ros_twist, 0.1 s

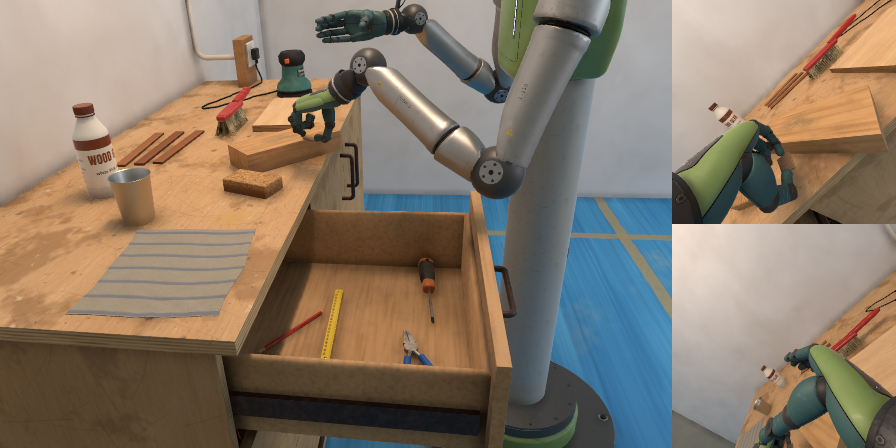R 471 -155 483, 45 89 -4, 89 -45 3, 96, tips 15 -12 123, 21 106 124, 4 106 125, -13 107 122, -28 104 102. L 543 54 269, 23 -5 -97, -93 29 -24, 12, tips 17 -28 107, 18 -63 108, 6 -45 63, -10 -42 56, -22 -42 51. Camera 395 1205 646, 8 -89 -45, -100 -6 -5

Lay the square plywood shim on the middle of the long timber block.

right_twist: {linear: {x: 0.000, y: 0.000, z: 0.000}, angular: {x: 0.00, y: 0.00, z: 0.00}}
right_gripper: {position: 0.096}
right_thumb: {thumb_x: 0.000, thumb_y: 0.000, thumb_z: 0.000}
right_index: {index_x: 0.000, index_y: 0.000, index_z: 0.000}
right_middle: {middle_x: 0.000, middle_y: 0.000, middle_z: 0.000}
right_ring: {ring_x: 0.000, ring_y: 0.000, ring_z: 0.000}
right_little: {little_x: 0.000, little_y: 0.000, little_z: 0.000}
left_twist: {linear: {x: 0.146, y: -0.153, z: 0.033}, angular: {x: 0.23, y: 0.48, z: -0.02}}
left_gripper: {position: 0.000}
left_thumb: {thumb_x: 0.000, thumb_y: 0.000, thumb_z: 0.000}
left_index: {index_x: 0.000, index_y: 0.000, index_z: 0.000}
left_middle: {middle_x: 0.000, middle_y: 0.000, middle_z: 0.000}
left_ring: {ring_x: 0.000, ring_y: 0.000, ring_z: 0.000}
left_little: {little_x: 0.000, little_y: 0.000, little_z: 0.000}
